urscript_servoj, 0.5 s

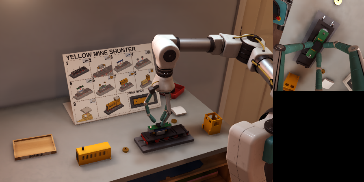R joints 108 24 -91 95 -79 93 -100, 497 18 101, 0 0 -100, 99 -15 0, 28, tips 0 -23 200, 16 11 199, -16 11 199. Torso joints 264. Camera -419 768 878, 72 -50 -48, -54 -84 5
servoj([1.8852, 0.4113, -1.5923, 1.6578, -1.3871, 1.6148, -1.7476])
rq_move(214)
set_thumb([0.000, -0.023, 0.200])
set_index([0.016, 0.011, 0.199])
set_middle([-0.016, 0.011, 0.199])
set_torso([0.264])

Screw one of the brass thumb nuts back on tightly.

servoj([1.8616, 0.2108, -1.5755, 1.4890, -1.4015, 1.6178, -1.9807])
rq_move(203)
set_thumb([0.000, -0.025, 0.200])
set_index([0.021, 0.012, 0.199])
set_middle([-0.020, 0.012, 0.199])
